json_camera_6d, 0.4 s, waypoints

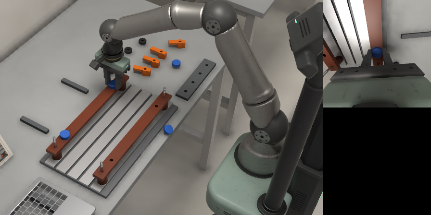R -165 -83 1823, -5 68 73, -86 -40 32, 31. Base. Camera 1349, 5 -68 -73
{"arm": {"position": [-0.165, -0.083, 1.823], "rotation": [-0.505, 0.611, -0.610, -0.862, -0.397, 0.316], "gripper": 0.031}, "base": [0.000, 0.000, 0.000]}

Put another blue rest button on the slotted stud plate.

{"arm": {"position": [-0.165, -0.082, 1.824], "rotation": [-0.505, 0.611, -0.610, -0.862, -0.398, 0.315], "gripper": 0.048}, "base": [0.000, 0.000, 0.000]}
